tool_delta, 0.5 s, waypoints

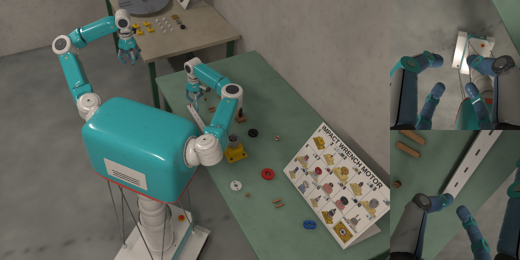R -26 1228 1364, 0 100 -1, -99 0 -17, 10, tips 0 -12 123, 92 0 112, 0 12 123, -92 0 112. L -332 997 1404, 1 100 0, 87 -1 49, 43, tips 0 28 123, 28 0 123, 0 -28 123, -29 0 123. Base. Camera 1329, -1 73 68, 100 2 0

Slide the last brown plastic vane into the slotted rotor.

R463515537500499473501t500501500i504500496m500500500r497500497 L500500500500500500501t500500500i500500500m500500500r499500500 B500500500
